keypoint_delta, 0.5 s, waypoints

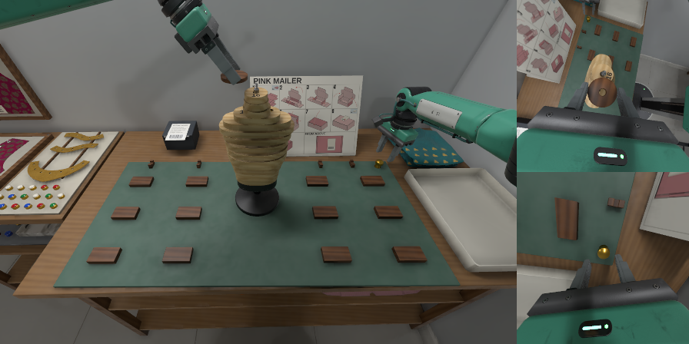R 456 523 634, -1 100 1, -34 -1 94, 46. L -51 177 478, 57 82 0, 8 -6 -100, 55. Base. Head 0 44. Camera 1397, 0 70 72, 100 0 0

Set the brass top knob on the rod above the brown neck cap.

R496541502 L545507502498503511500501491 B500500500 E501500
